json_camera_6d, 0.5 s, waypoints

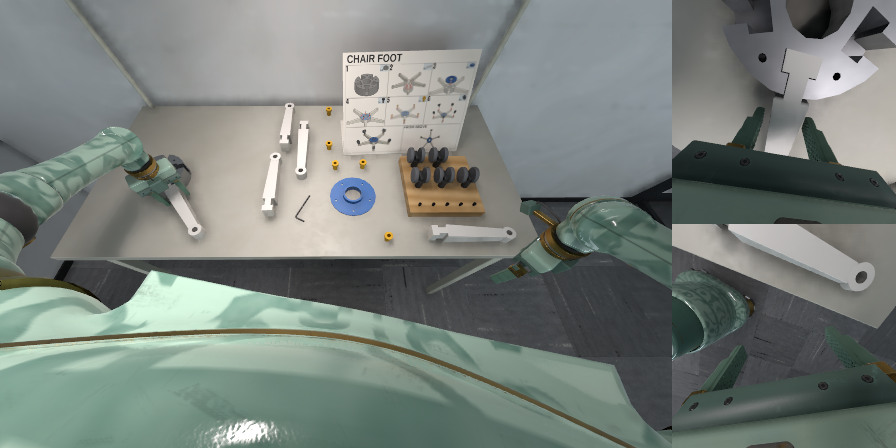R 426 97 538, 0 47 88, 83 -49 26, 110. L -507 -87 709, 0 46 89, 78 -56 29, 54. Base. Camera 618, 0 -46 -89
{"right": {"position": [0.426, 0.097, 0.538], "rotation": [-0.559, -0.734, 0.385, 0.829, -0.493, 0.265], "gripper": 0.110}, "left": {"position": [-0.507, -0.087, 0.709], "rotation": [-0.629, -0.691, 0.356, 0.777, -0.561, 0.285], "gripper": 0.054}, "base": [0.000, 0.000, 0.000]}

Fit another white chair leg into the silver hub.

{"right": {"position": [0.416, 0.084, 0.544], "rotation": [-0.306, -0.843, 0.442, 0.952, -0.268, 0.148], "gripper": 0.073}, "left": {"position": [-0.506, -0.101, 0.681], "rotation": [-0.629, -0.691, 0.357, 0.778, -0.560, 0.285], "gripper": 0.054}, "base": [0.000, 0.000, 0.000]}
